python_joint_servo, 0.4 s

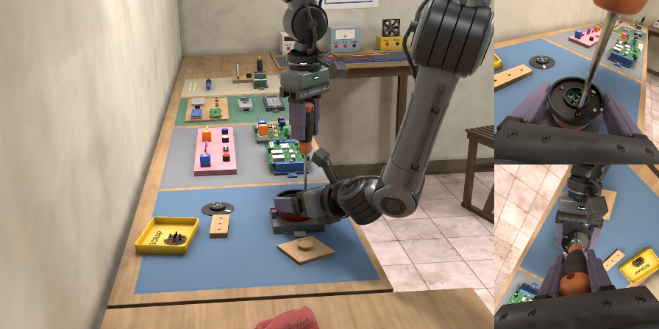R joints 83 -7 -125 92 -56 -9 -126, 331 56 209, 1 0 -100, 71 70 1, 33. L joints 28 25 -116 58 42 21 -124, 343 37 57, 43 -85 -31, -89 -45 0, 81. Torso joints 670. Base. Camera 505 1181 544, -5 -94 -33, -100 7 -4
right.servo_j([1.448, -0.127, -2.175, 1.606, -0.984, -0.151, -2.191])
right.gripper.move(0.033)
left.servo_j([0.483, 0.443, -2.021, 1.009, 0.742, 0.360, -2.162])
left.gripper.move(0.081)
torso.move(0.670)
base.move(0.000, 0.000, 0.000)

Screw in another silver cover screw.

right.servo_j([1.358, -0.100, -2.106, 1.564, -1.066, -0.229, -2.032])
right.gripper.move(0.020)
left.servo_j([0.481, 0.441, -2.020, 1.005, 0.744, 0.363, -2.161])
left.gripper.move(0.072)
